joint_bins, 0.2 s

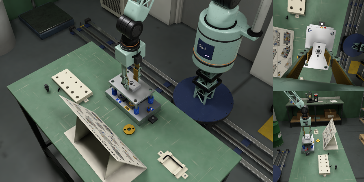R joints 0 37 108 -1 35 91, 762 -5 169, 0 -1 -100, -100 0 0, 55. Torso joints 167. Base. Camera 1390 741 1198, -44 -50 -75, -74 67 -1

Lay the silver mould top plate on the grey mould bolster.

127 129 128 129 127 130 66 128 128 128 128
